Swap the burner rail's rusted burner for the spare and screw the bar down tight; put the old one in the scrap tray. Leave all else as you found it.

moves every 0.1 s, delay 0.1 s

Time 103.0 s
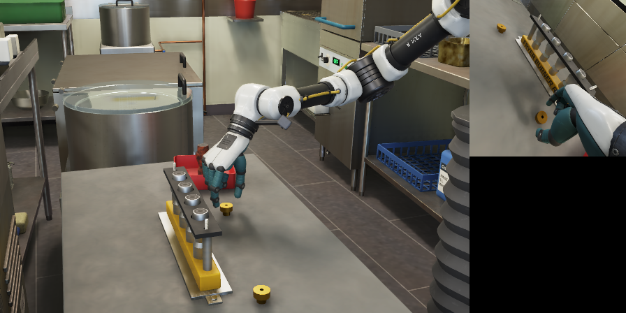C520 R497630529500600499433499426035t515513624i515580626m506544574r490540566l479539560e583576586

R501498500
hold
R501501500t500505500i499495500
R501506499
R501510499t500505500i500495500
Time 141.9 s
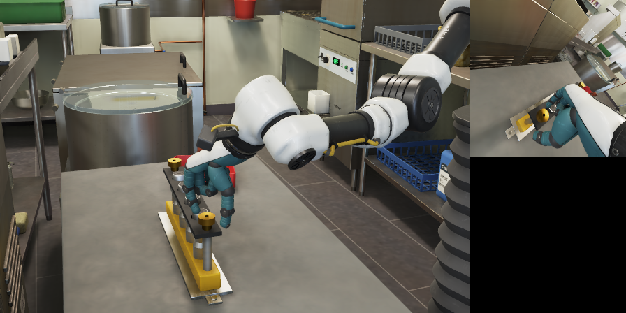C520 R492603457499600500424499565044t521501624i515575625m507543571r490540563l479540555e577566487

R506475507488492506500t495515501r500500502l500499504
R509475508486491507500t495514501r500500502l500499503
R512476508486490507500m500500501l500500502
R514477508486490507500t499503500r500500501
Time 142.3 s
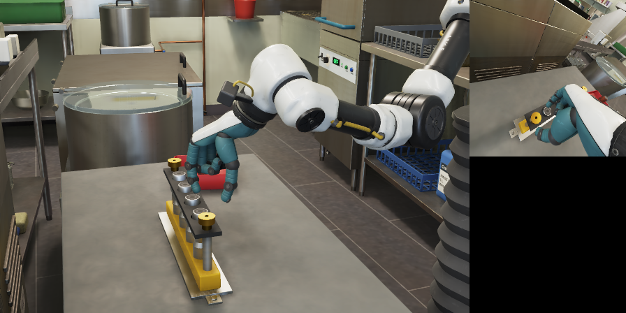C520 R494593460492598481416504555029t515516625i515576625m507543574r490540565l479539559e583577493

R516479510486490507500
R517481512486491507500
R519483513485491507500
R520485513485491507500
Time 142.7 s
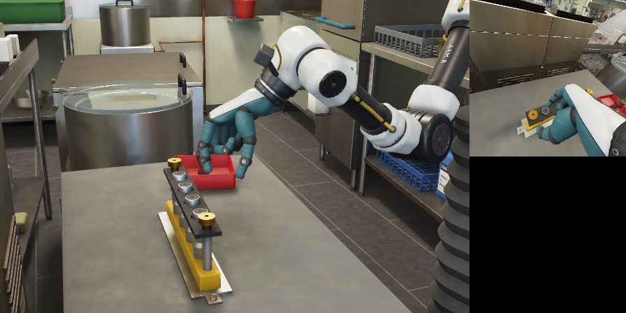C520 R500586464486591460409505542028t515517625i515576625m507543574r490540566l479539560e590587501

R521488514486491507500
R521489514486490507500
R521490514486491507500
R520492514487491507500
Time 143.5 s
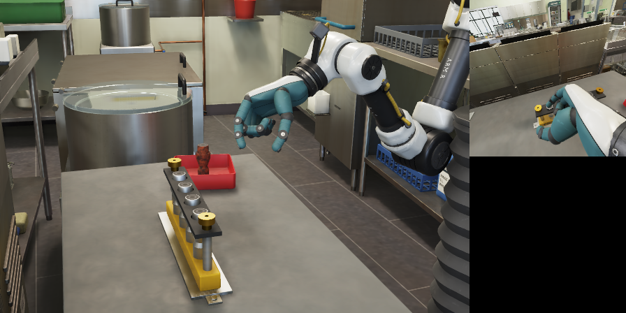C520 R513579473485570431402500521028t515517625i515576625m507543574r490540566l479539560e600600527

R501499499499500500500
hold
hold
hold
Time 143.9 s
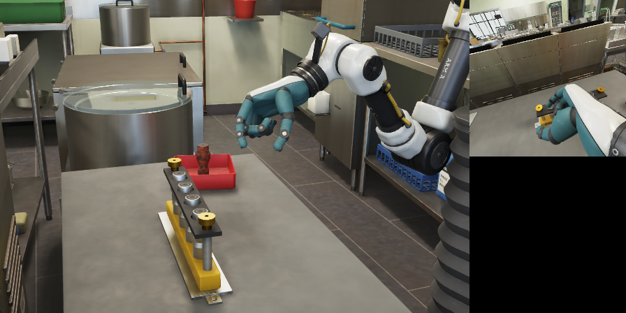C520 R513580473485570430402500521028t515517625i515576625m507543574r490540566l479539560e600600527

hold
hold
R501499500
hold
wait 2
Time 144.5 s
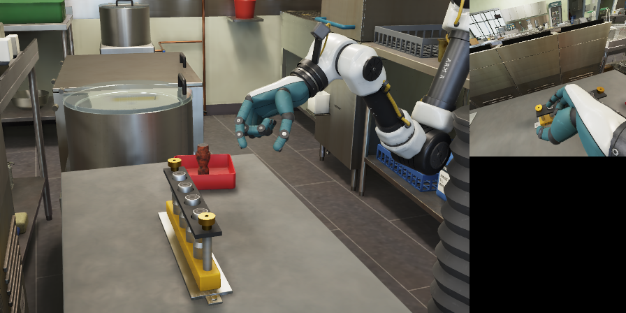C520 R513580473485570430402500521028t515517625i515576625m507543574r490540566l479539560e600600528

hold
hold
hold
hold
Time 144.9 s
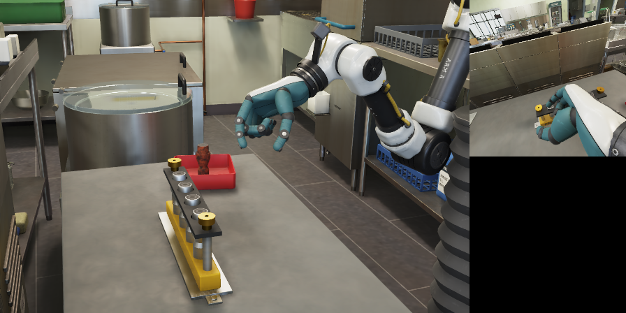C520 R513580473485570430402500521028t515517625i515576625m507543574r490540566l479539560e600600528

hold
hold
hold
hold
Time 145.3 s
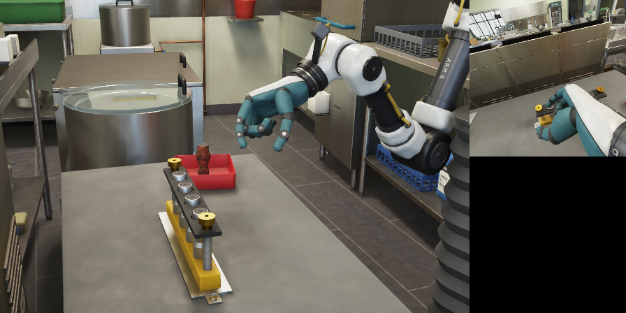C520 R513580473485570430402500521028t515517625i515576625m507543574r490540566l479539560e600600528

done
